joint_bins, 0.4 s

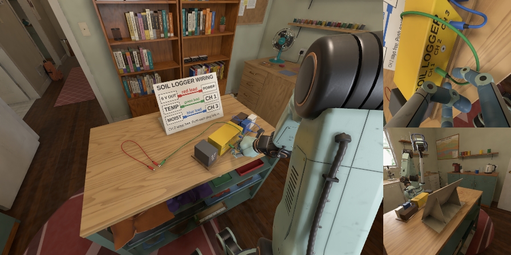R joints 51 11 136 99 38 43, 348 -262 860, 66 -1 -75, -75 3 -66, 29, tips 0 28 102, 17 9 147, -17 10 146. Torso joints 155. Base. Camera 54 168 1413, 65 -38 -66, -51 -86 0

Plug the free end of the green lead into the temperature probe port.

139 115 127 100 133 152 51 128 128 128 128 128 128 128 128 128 128 128 128 128
